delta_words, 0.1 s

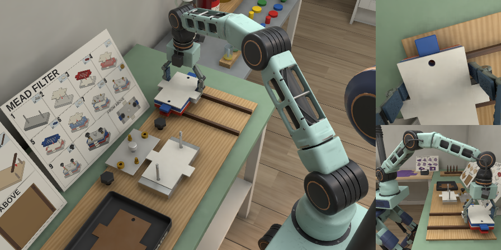R -10 980 1108, 0 100 0, 89 0 -46, 112. Base. Camera 1824, 0 73 69, 100 -1 0

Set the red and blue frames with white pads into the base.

R right 0 close 36
